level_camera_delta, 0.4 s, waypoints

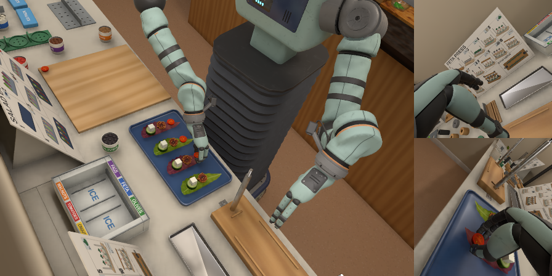R 127 882 668, 0 100 0, 35 0 -94, 18, tips 13 25 104, 18 56 105, 4 56 105. L 283 623 361, 0 100 0, 69 0 73, 81, tips 13 10 103, 18 -89 104, 3 -90 105. Base. Camera 908, 13 76 64, 98 -17 0

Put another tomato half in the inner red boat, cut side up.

R500501499500500500505t500497500i500503500m500502500 L500500500500500500500 B500500500
